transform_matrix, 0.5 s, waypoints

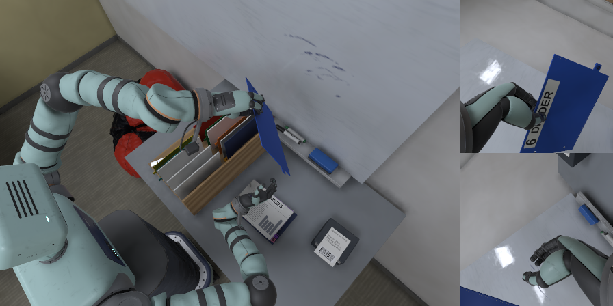R 548 -207 1072, 40 -2 92, 86 -34 -38, 22, tips 13 22 105, 18 56 105, 4 57 105. L 564 -136 1372, 58 -10 -81, -65 53 -54, 0, tips 13 -34 104, 17 -44 104, 4 -43 105. Base. Camera 308 -381 1872, 26 37 -89, 73 -68 -8
right matrix: -0.322 0.859 0.399 0.548 -0.939 -0.343 -0.019 -0.207 0.120 -0.381 0.917 1.072; gripper: 0.022; thumb: 0.013 0.022 0.105; index: 0.018 0.056 0.105; middle: 0.004 0.057 0.105
left matrix: -0.485 -0.650 0.585 0.564 -0.839 0.535 -0.101 -0.136 -0.247 -0.539 -0.805 1.372; gripper: 0.000; thumb: 0.013 -0.034 0.104; index: 0.017 -0.044 0.104; middle: 0.004 -0.043 0.105
base: 0.000 0.000 0.000

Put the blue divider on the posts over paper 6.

right matrix: -0.483 0.874 -0.063 0.591 -0.861 -0.460 0.217 -0.207 0.161 0.159 0.974 1.161; middle: 0.004 0.057 0.106
left thumb: 0.011 -0.049 0.097; index: 0.017 -0.036 0.101; middle: 0.004 -0.038 0.102
